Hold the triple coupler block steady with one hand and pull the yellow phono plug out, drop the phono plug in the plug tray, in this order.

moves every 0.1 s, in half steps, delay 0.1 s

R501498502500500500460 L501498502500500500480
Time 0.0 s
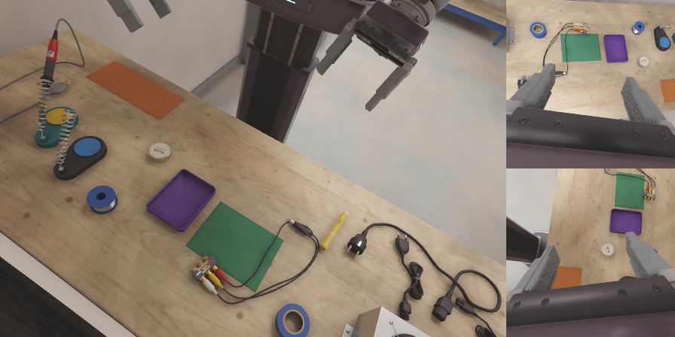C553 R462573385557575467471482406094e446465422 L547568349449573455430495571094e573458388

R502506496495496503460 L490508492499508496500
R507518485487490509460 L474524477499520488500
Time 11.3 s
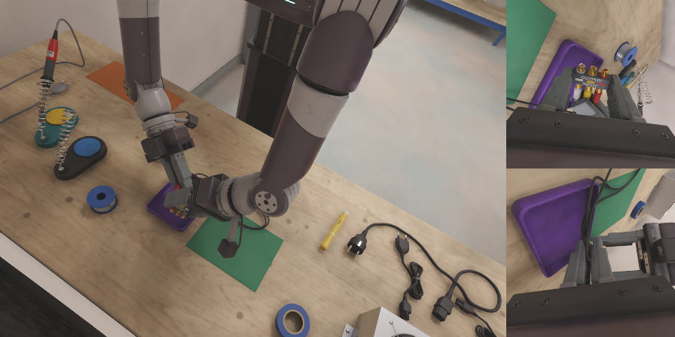C553 R485633330544559432575434491010e464533388 L483633323431569521429430497049e534530338

R501496509
R500496517
R501496526
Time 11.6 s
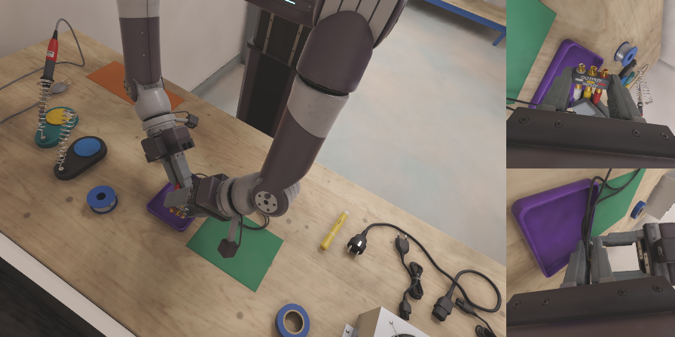C553 R485633330543559432575434491010e464532388 L483633323431569521429430497049e534530338

R503496532
R503494532
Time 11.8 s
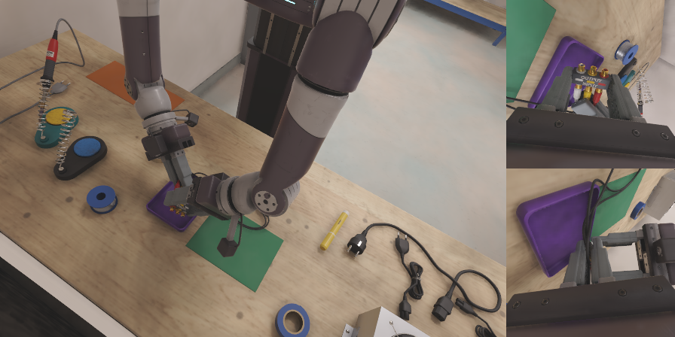C553 R485633332543559432575434491010e464532388 L483633324431569522429430497049e534530338

R501496523
R501496512
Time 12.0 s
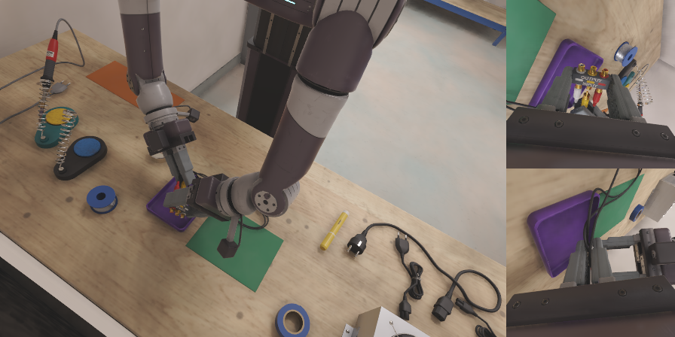C553 R485633335543559432575434491010e463531389 L482633323431569521429430497049e534530338

hold
hold
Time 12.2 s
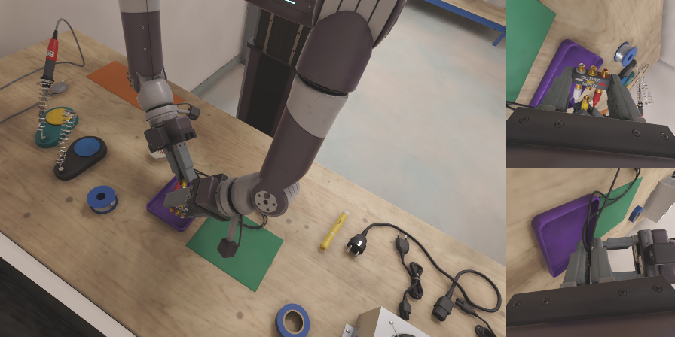C553 R485632336544559432575434491010e463531389 L482633323431569521429430497049e534530338

hold
hold
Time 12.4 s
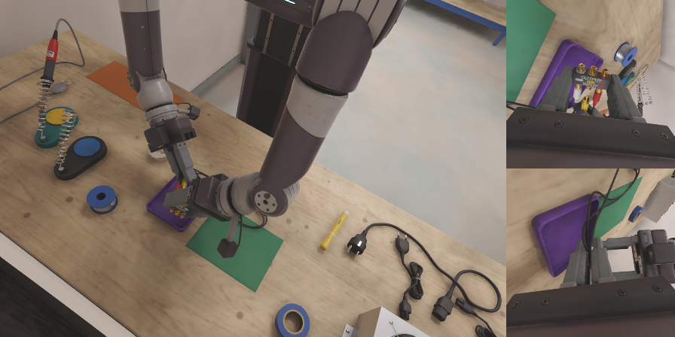C553 R485632336544559432575434491010e463531389 L482633323431569521429430497049e534530338

hold
hold
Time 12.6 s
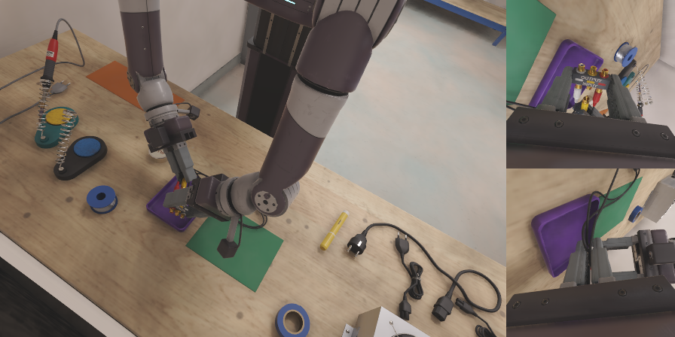C553 R485632336544559432575434491010e463531389 L482633323431569521429430497049e534530338

R499498503500500500518
hold
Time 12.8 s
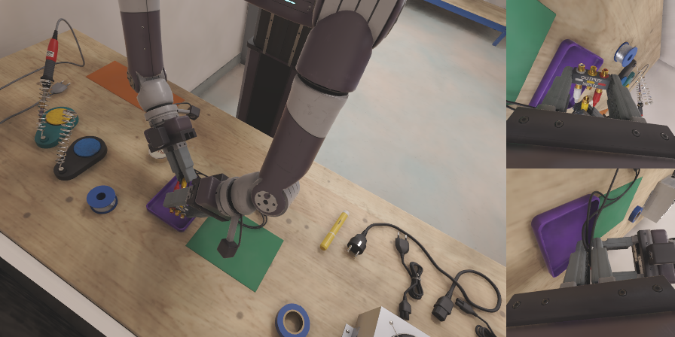C553 R485632336544559432575434491010e463531389 L482633323431569521429430497049e534530338

hold
hold
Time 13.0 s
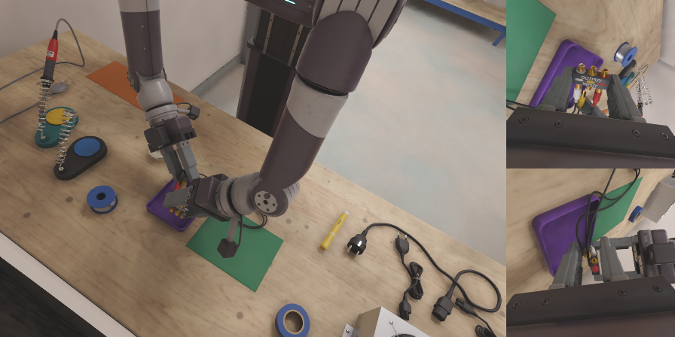C553 R485632336544559432575434491028e463531389 L482633323431569521429430497049e534530338

R498496504
R494490512
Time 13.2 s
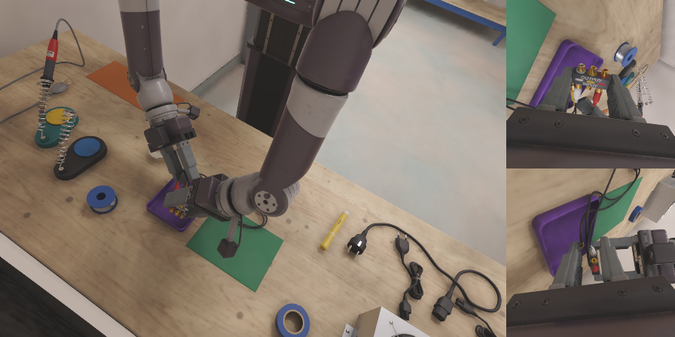C553 R485632336544559432575434491028e463531389 L482633323431569521429430497049e534530338

R489482522
R483474529
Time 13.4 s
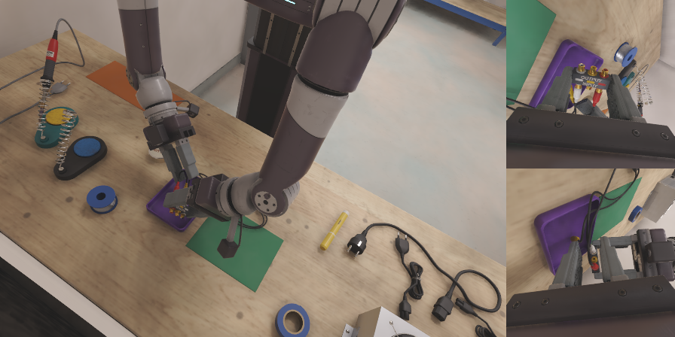C553 R484631338544559432575434491028e462530389 L482633323431569521429430497049e534530338

R479472534
R482474530
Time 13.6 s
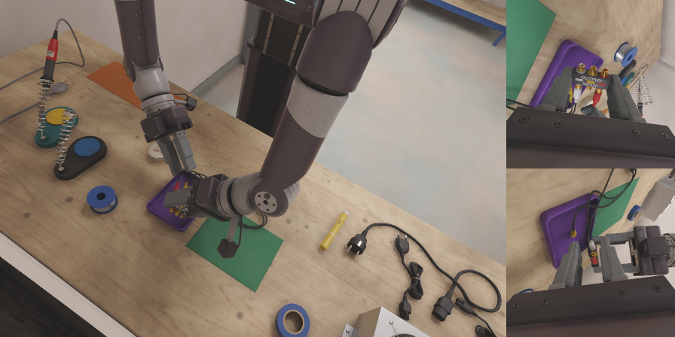C553 R482628341544559432575434491028e460527390 L482633323431569521429430497049e534530338

R487480523
R493488515
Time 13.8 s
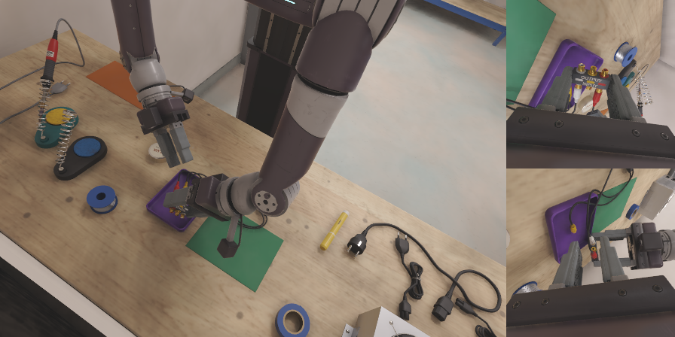C553 R480626344544559432575434491028e458524392 L482633323431569521429430497049e534530338

hold
hold
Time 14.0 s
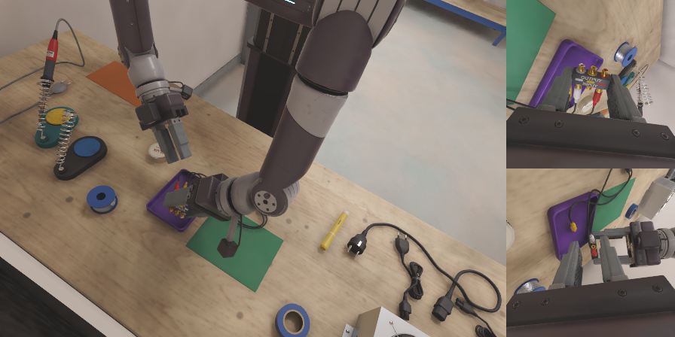C553 R479625345544559432575434491028e457523392 L482633323431569521429430497049e534530338

hold
hold
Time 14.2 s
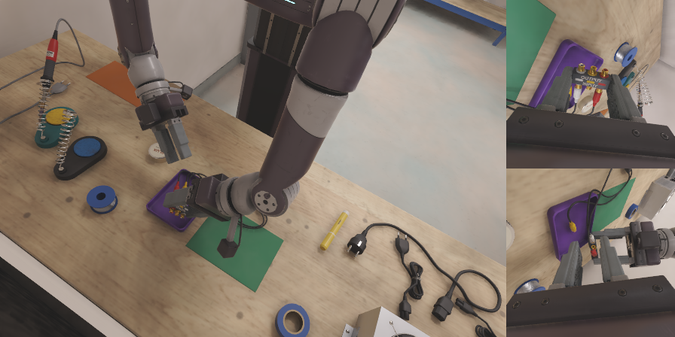C553 R480625345544559432575434491028e457523392 L482633323431569521429430497049e534530338

hold
hold
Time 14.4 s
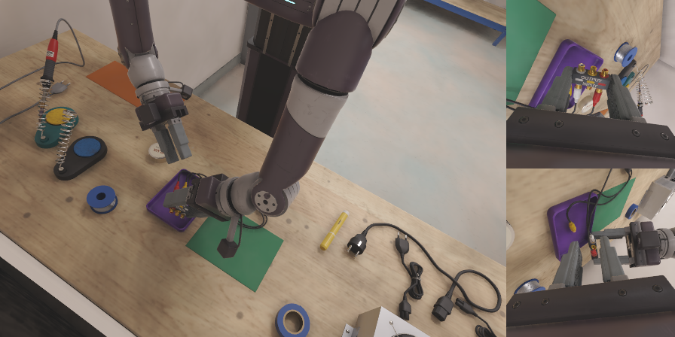C553 R480625345544559432575434491028e457523392 L482633323431569521429430497049e534530338

hold
hold
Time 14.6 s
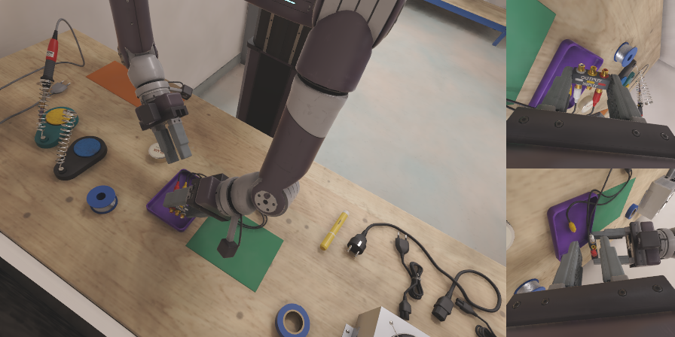C553 R480625345544559432575434491028e457523392 L482633323431569521429430497049e534530338

hold
hold
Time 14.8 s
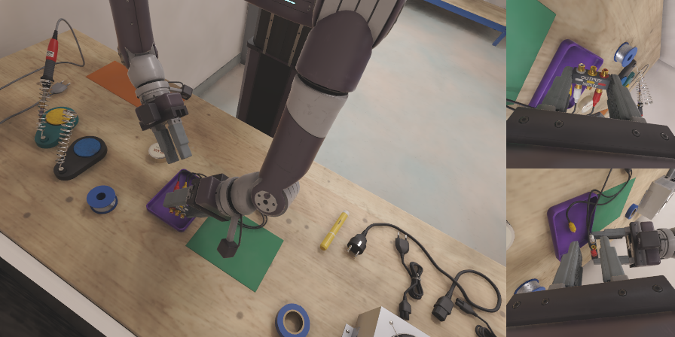C553 R480625345544559432575434491028e457523392 L482633323431569521429430497049e534530338

hold
hold
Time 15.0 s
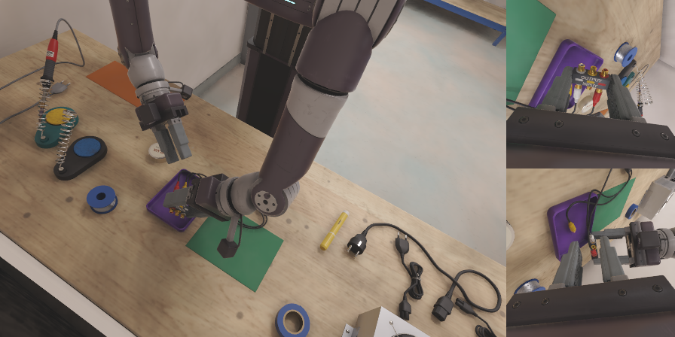C553 R480625345544559432575434491028e457523392 L482633323431569521429430497049e534530338

R492486513 L509492489494514499500
R485472525 L518488473486530497500
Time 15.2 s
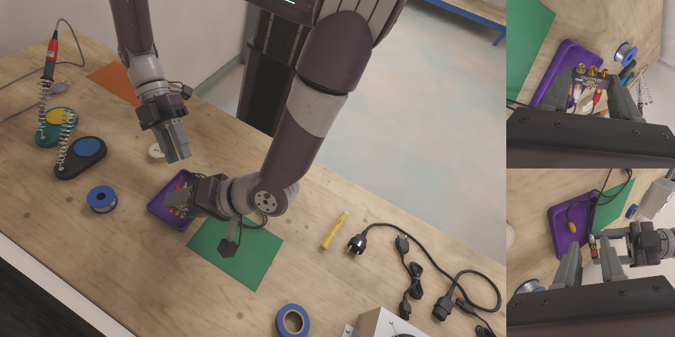C553 R479625345544559432575434491028e457523392 L483633323431569521429430498049e534530338

R481462535e479466529 L523486462472542498500
R477458540e478462539 L523488460460548501500
